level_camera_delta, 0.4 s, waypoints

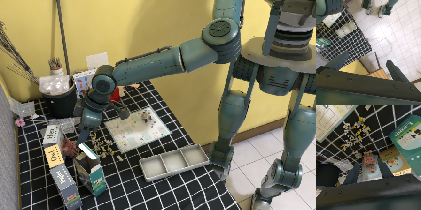R -225 578 561, -45 89 -7, 13 -1 -99, 53. L 250 228 412, 0 100 0, 93 0 -37, 110. Camera 665, 0 64 77, 100 0 0

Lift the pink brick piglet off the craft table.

R491513497499500501500 L500500500
